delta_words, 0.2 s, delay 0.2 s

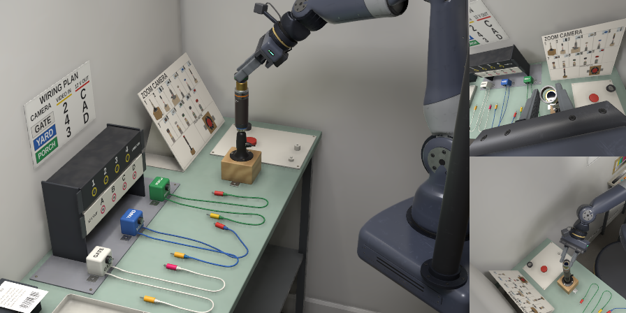R 15 629 1546, -70 70 10, 15 0 99, 33. Camera 912, 0 49 87, 100 0 0

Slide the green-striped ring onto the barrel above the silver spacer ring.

R right 1 down 1 away 2 close 4
